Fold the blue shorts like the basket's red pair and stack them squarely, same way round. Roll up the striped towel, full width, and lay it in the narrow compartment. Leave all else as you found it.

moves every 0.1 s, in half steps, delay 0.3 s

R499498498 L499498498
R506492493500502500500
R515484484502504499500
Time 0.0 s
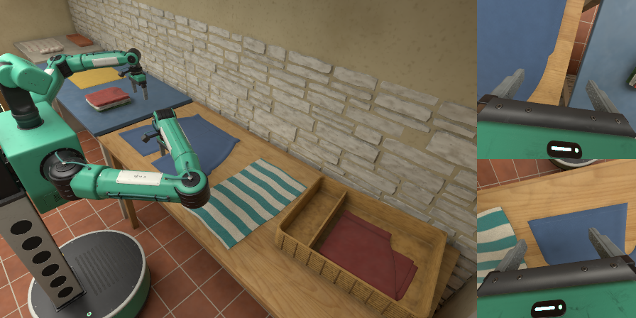C538 R435694490500600499431500572110e472651406 L371679618499600499430500572110e279635606

R529474473502508499500
R542464463501512497500
R552454456501514497500
R561450452501516497500
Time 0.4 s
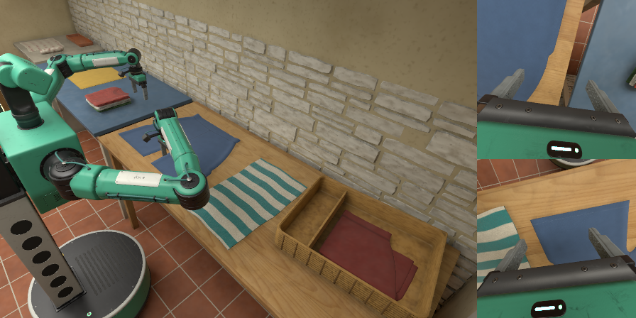C538 R437692489500600500432500573110e471651404 L371679618499600499430500572110e279635606

R564448448501516497500
R566450447501518497500
R567452449501518497500e482486451
R569454450501518497500
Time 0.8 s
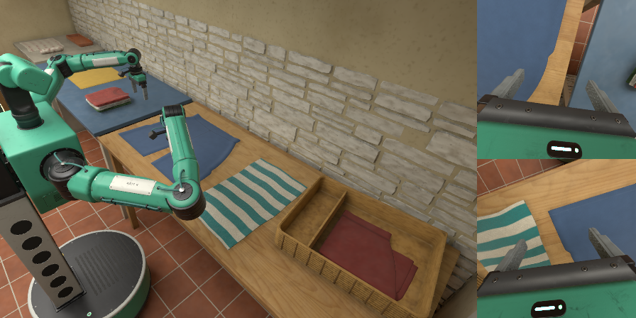C538 R449682479501600501440500580110e469649392 L371679618499600499430500572110e279635606

R569454450501516497500
R569458450501516497500
R569462450501518497500
R571464449501518497500
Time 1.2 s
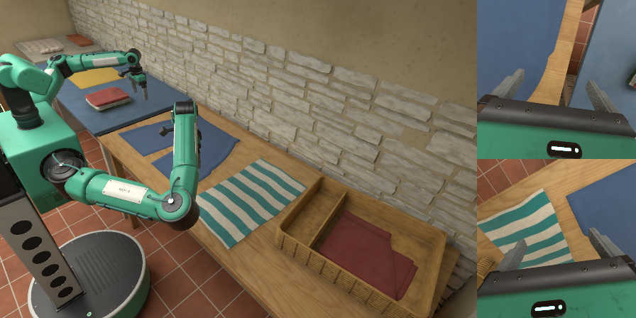C538 R464672469503600501451500587110e465647381 L371679618499600499430500572110e279635606

R572466451502518495500
R570470452502516495500
R572474451501518497500
R572476451501518497500
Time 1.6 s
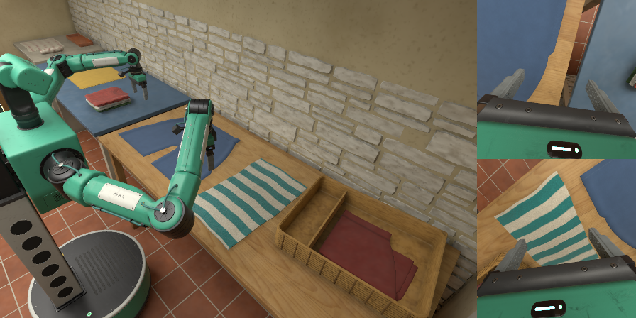C538 R479665459504600502462500593110e462647374 L371679618499600499430500572110e279635606

R575478452500518496500
R577478451500518496500e500492500
R577478453498518496500e498486501
R577478453500518496500
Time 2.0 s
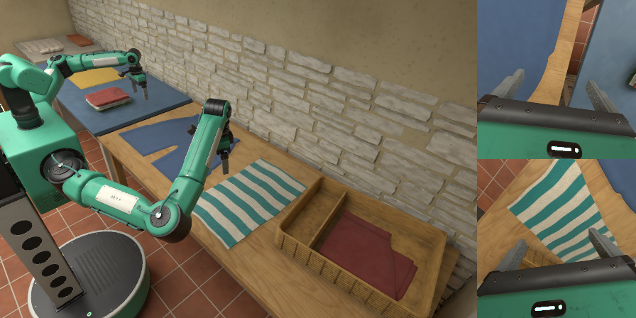C538 R495660449507600502475499597110e460647371 L371679618499600499430500572110e279635606

R576480456500518496500
R581480456500520496500
R581482456497520495500
R584482457499518494500
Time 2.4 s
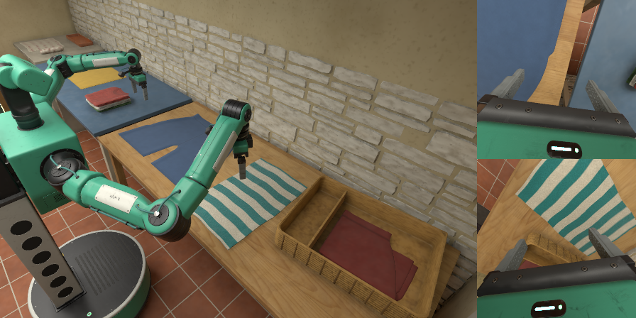C538 R512656439509600501487500599110e460646370 L371679618499600499430500572110e279636606

R583484459500518496500
R584486458500518496500
R584488458500518496500
R586488458499518494500
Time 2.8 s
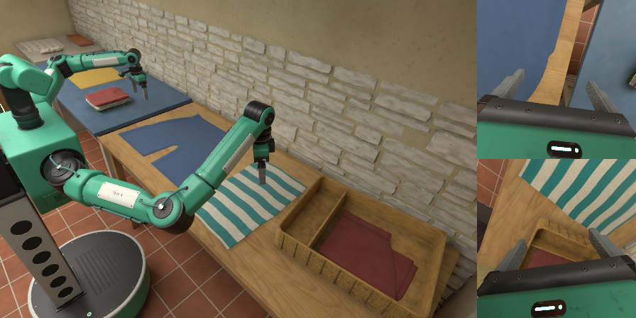C538 R529652429511599500501500600110e462643375 L371679618499600499430500572110e279635606

R583490461497518495500
R575492467498516496500
R562494476500514496500
R546496481499510494500
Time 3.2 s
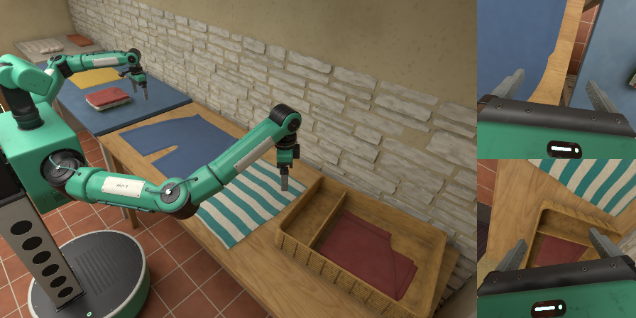C538 R548650420513599498515500599110e465639384 L371679618499600499430500572110e279635606

R527496487498506496500
hold
hold
hold
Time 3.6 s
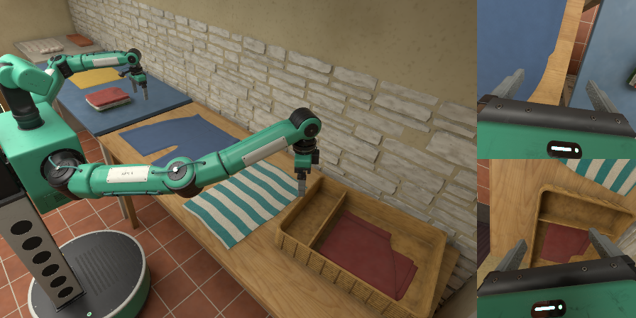C538 R560650414514599497524499597110e467632398 L371679618499600499430500572110e279635606

R497498499499500498500
hold
R496498497
R499506487501498497500
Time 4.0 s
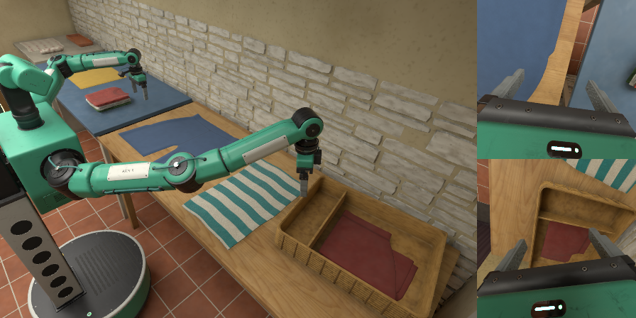C538 R561650414515599496524500597110e468630401 L371679618499600499430500572110e279635606

R503514472501494493500
R508526455499490489500
R512532441500488487500
R514540432502488486500
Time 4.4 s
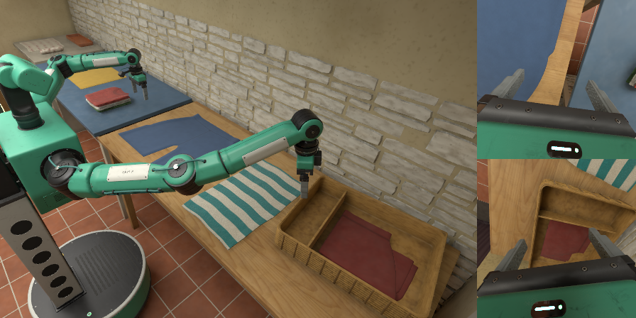C538 R562651413516599497523500597110e468631400 L371679618499600499430500572110e279635606

R516542424501486484500
R516542424501486484500
R516542424501486484500
R514540430501486484500
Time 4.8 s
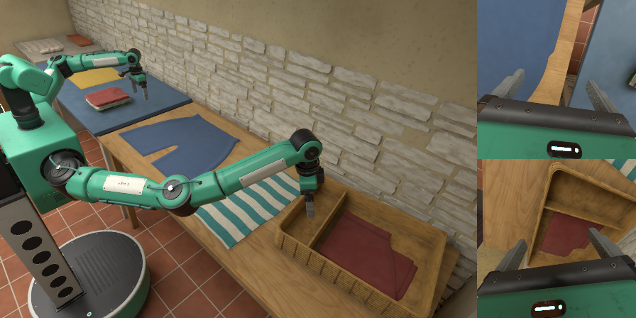C538 R565659400526597499514497599110e466639386 L371679618499600499430500572110e279635606

R512534439501488484500
R508526452501492488500
R504516467501494493500
R501506484500496496500
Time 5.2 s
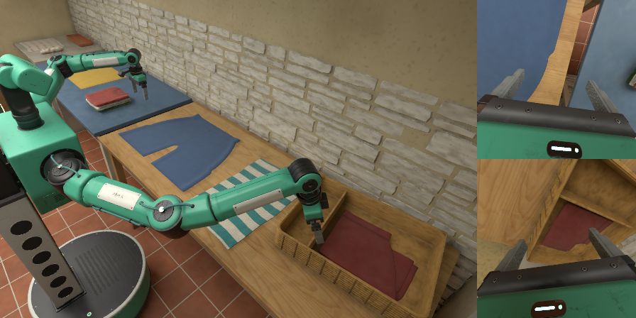C538 R569668385536593503504496600110e461646373 L371679618499600499430500572110e279635606

hold
hold
hold
hold
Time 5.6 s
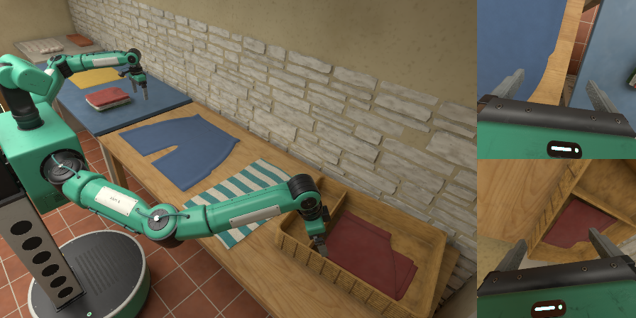C538 R570672379541591505499495600110e459649368 L371679618499600499430500572110e279635606

hold
R496494500
R494494501
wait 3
R480498505499500503500
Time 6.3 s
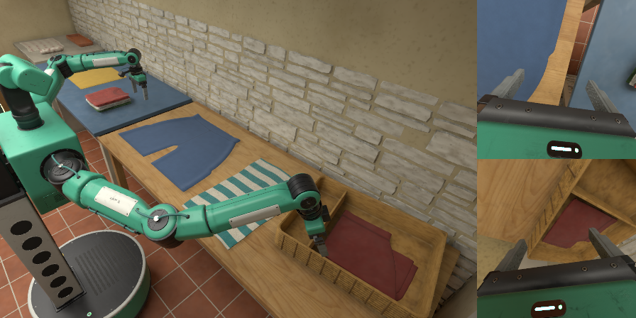C538 R570671379541591505499495600110e459649368 L371679618499600499430500572110e279635606

R464502512500500504500
R443504520498500505500
R429506527499498507500
R415508531498498510500
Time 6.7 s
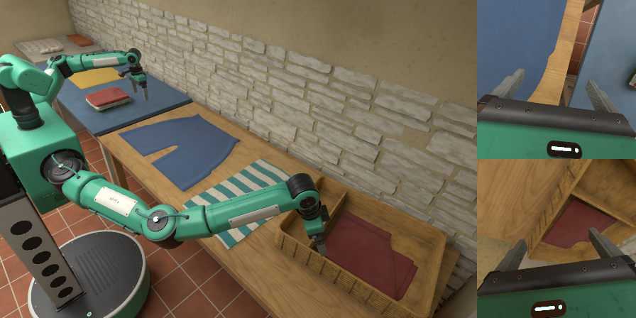C538 R569672379540592505499495600110e458649367 L371679618499600499430500572110e279635606

R406510535499498512500
R403512538500498513500
R406512539500498513500
R407512541500498513500
